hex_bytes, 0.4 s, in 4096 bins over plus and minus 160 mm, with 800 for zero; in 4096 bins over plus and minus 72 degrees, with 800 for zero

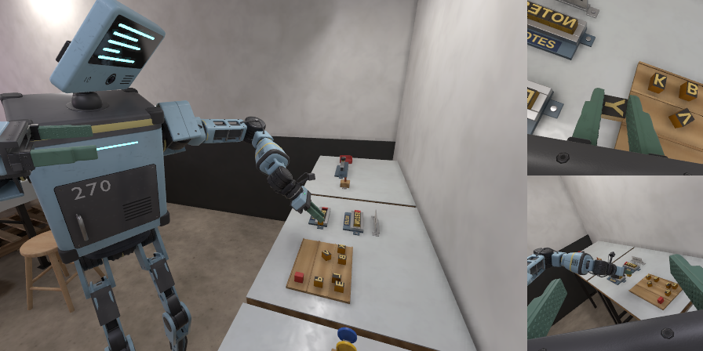R -299 86 412, 82 7 57, 56 13 -82, 110. L 195 481 813, 71 69 -16, -21 -1 -98, 24. Base. Camera 578, -1 36 93, 100 3 0

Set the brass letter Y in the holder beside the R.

80080080080080080000088041787FAA37F9575DC0800800800
